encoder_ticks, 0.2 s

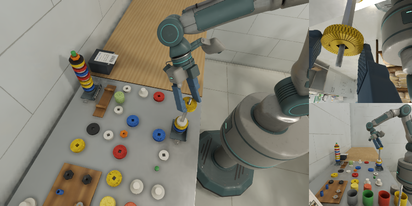R joints -19 19 100 20 90 -140, 382 214 234, -55 17 -81, -41 -91 9, 56. Torso joints 89. Camera 384 591 714, 21 -51 -83, -90 -44 4
1829,2264,3190,2278,3076,455,56,89

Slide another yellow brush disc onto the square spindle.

1828,2275,3207,2279,3048,446,42,89
